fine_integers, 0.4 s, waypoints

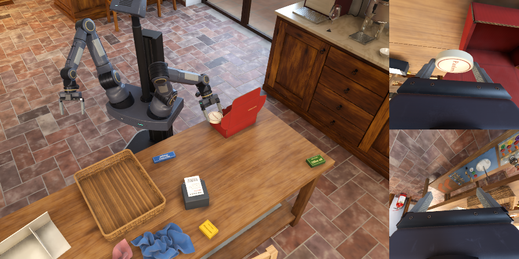R 385 -250 914, 49 22 -85, -40 92 0, 110. L 73 522 888, 29 49 -82, -86 50 0, 90. Base. Camera 1355 920 2112, -65 -27 -71, -38 93 0
38530,-25041,91399,-5320,25323,1545,10970,7262,52183,88775,-12877,22409,4060,9019,0,0,0

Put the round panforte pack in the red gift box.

38458,-25007,91412,-5324,25334,1518,10970,-938,58104,87161,-12565,22558,3912,8676,-7,-6,2
